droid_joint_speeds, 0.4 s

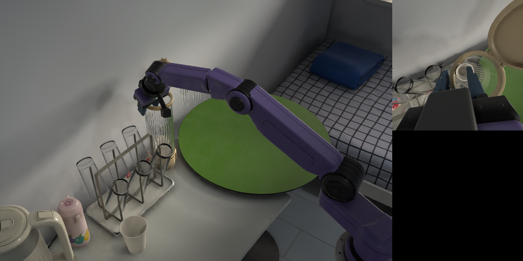R joints 23 -24 61 41 -17 53 22, 752 -90 1018, 43 -22 -88, -26 -96 12, 39. Camera 5 675 1840, 45 -61 -66, -81 -59 -1

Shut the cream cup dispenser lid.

[0.05, -0.08, -0.20, 0.18, -0.01, 0.03, 0.04, 0.59]
